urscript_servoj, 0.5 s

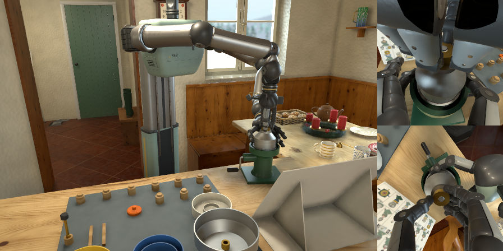R joints 95 -16 -115 48 -75 20 38, 591 84 238, 1 -4 -100, -46 89 -4, 30, tips 0 -22 145, 23 15 145, 0 26 147, -23 14 144. L joints 54 51 -104 100 21 -5 152, 589 86 173, 65 -68 -34, -72 -70 1, 84, tips 0 53 145, 23 -78 145, 0 -49 147, -23 -78 145. Torso joints 933. Base. Camera 1231 -857 607, -74 60 -31, 63 77 -2
servoj([1.6588, -0.2732, -2.0147, 0.8450, -1.3005, 0.3414, 0.6671]) # right
rq_move(194) # right
set_thumb([0.000, -0.022, 0.145]) # right
set_index([0.023, 0.015, 0.145]) # right
set_middle([0.000, 0.026, 0.147]) # right
set_ring([-0.023, 0.014, 0.144]) # right
servoj([0.9471, 0.8892, -1.8228, 1.7432, 0.3655, -0.0927, 2.6578]) # left
rq_move(85) # left
set_thumb([0.000, 0.053, 0.145]) # left
set_index([0.023, -0.078, 0.145]) # left
set_middle([0.000, -0.049, 0.147]) # left
set_ring([-0.023, -0.078, 0.145]) # left
set_torso([0.933])
set_base([0.000, 0.000, 0.0000])

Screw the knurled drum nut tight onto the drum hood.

servoj([1.6859, -0.2672, -2.0273, 0.8734, -1.2854, 0.3639, 1.7273]) # right
rq_move(225) # right
set_thumb([0.000, -0.015, 0.143]) # right
set_index([0.023, 0.016, 0.145]) # right
set_middle([0.000, 0.017, 0.145]) # right
set_ring([-0.023, 0.014, 0.145]) # right
servoj([0.9609, 0.9028, -1.8207, 1.7685, 0.3542, -0.1050, 2.6606]) # left
rq_move(116) # left
set_thumb([0.000, 0.029, 0.144]) # left
set_middle([0.000, -0.013, 0.141]) # left
set_torso([0.922])
set_base([0.000, 0.000, 0.0005])
